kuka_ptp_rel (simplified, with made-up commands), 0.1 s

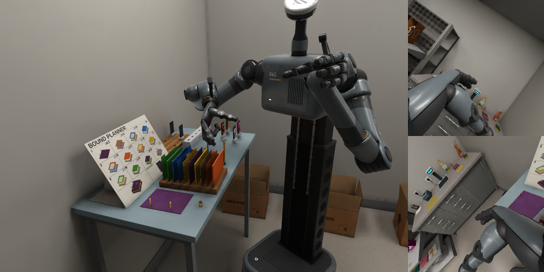R joints 20 49 -16 121 -108 64 -90, 472 -19 312, -10 92 -38, 84 -12 -52, 96, tips 17 -13 122, 29 106 123, 6 107 125, -13 41 67. L joints 15 33 7 140 -4 -71 106, 548 328 553, 93 -34 -13, -37 -90 -24, 96, tips 17 13 122, 29 -106 123, 6 -107 125, -18 -107 121. Torso joints 756. Base. Camera 1095 660 639, -58 -74 -35, -77 63 -5

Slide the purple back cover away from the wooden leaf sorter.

R: PTP_REL {A1 4.64, A2 2.04, A3 -5.54, A4 0.57, A5 -1.60, A6 2.48, A7 4.85}
L: PTP_REL {A1 -0.09, A2 -0.04, A3 0.00, A4 -0.01, A5 -0.04, A6 0.09, A7 0.00}
